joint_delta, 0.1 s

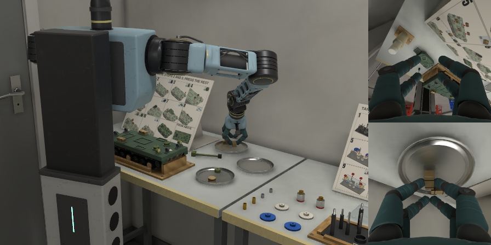R joints 78 58 -111 91 -110 34 112, 550 -289 819, 41 17 -90, -37 93 0, 12, tips 18 -14 131, 19 14 130, -19 8 129, -19 -7 129. L joints 82 29 -79 54 -89 101 -42, 564 219 981, -23 -10 -97, 38 -93 0, 30, tips 19 23 131, 19 -23 131, -19 -23 131, -19 23 131. Torso joints 735. Base. Camera -1170 -738 1449, 89 34 -30, 36 -93 0

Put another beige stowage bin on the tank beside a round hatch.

R510556499654413538548488t500505499i500492498m500499500r500501500 L500500500501500500500499t500499500i500500500m500500500r500500500 B500500500
